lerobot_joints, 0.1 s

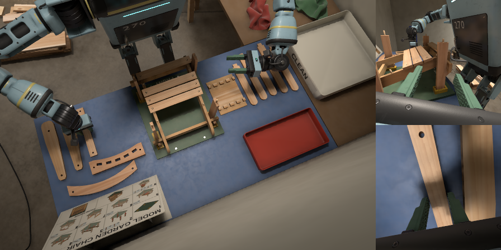R joints 112 80 -122 119 -106 63 43, 352 -412 18, 1 0 -100, 1 -100 0, 36. L joints 80 72 -88 94 -11 86 -127, 352 276 173, -35 -94 -2, -92 34 -19, 60. Torso joints 451. Base. Camera 782 -126 1112, -25 13 -96, 38 93 3
{"right_j1.pos": 112.1, "right_j2.pos": 79.9, "right_j3.pos": -121.9, "right_j4.pos": 118.9, "right_j5.pos": -106.4, "right_j6.pos": 62.6, "right_j7.pos": 42.6, "right_grip.pos": 33, "left_j1.pos": 80.1, "left_j2.pos": 71.6, "left_j3.pos": -87.6, "left_j4.pos": 93.5, "left_j5.pos": -11.5, "left_j6.pos": 85.6, "left_j7.pos": -127.2, "left_grip.pos": 54, "t1.pos": 450.5, "forward.pos": 0.0, "left.pos": 0.0, "turn_left.pos": 0.0}

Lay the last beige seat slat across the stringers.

{"right_j1.pos": 112.1, "right_j2.pos": 79.8, "right_j3.pos": -121.9, "right_j4.pos": 118.8, "right_j5.pos": -106.4, "right_j6.pos": 62.6, "right_j7.pos": 42.6, "right_grip.pos": 2, "left_j1.pos": 80.1, "left_j2.pos": 71.5, "left_j3.pos": -87.6, "left_j4.pos": 93.5, "left_j5.pos": -11.5, "left_j6.pos": 85.6, "left_j7.pos": -127.2, "left_grip.pos": 54, "t1.pos": 450.5, "forward.pos": 0.0, "left.pos": 0.0, "turn_left.pos": 0.0}
